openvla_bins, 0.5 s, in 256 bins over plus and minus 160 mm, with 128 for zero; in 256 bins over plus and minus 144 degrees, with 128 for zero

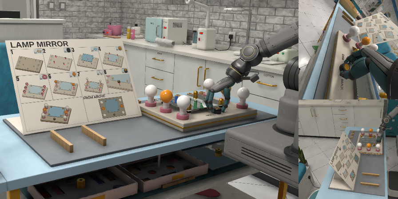R 236 33 1302, -4 97 25, -99 -1 -10, 24, tips 13 20 104, 20 57 105, 5 56 105. Base. Camera 1234, 4 -97 -24

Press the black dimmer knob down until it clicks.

124 112 123 128 127 129 114 128 124 128 128 133 128 128 133 128 128 128 128
